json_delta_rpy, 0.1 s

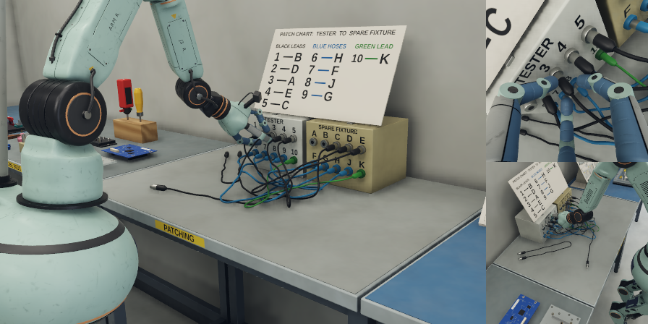R 546 25 113, 80 -17 -58, -60 -18 -78, 30, tips 0 -22 147, 21 11 148, -20 11 147. Base. Camera -468 -923 415, 68 69 -26, 70 -71 -4

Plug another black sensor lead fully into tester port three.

{"arm": {"position": {"x": -4.3, "y": 0.4, "z": 2.5}, "grip": 0.24}, "base": {"forward": -0.3, "left": 0.0, "turn_left": 0.0}}
